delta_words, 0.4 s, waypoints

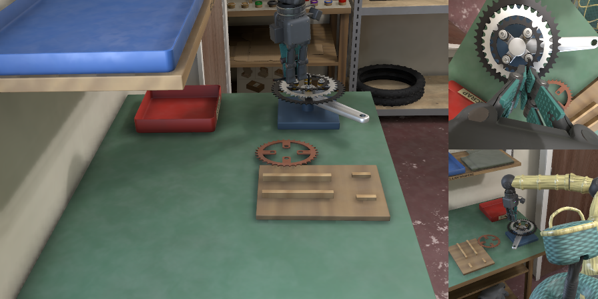R 137 530 1239, 6 100 7, 33 5 -94, 4. Camera 667, -3 51 86, 100 6 0

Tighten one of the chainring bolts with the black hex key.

R right 4 down 1 away 33 cw 51 close 4
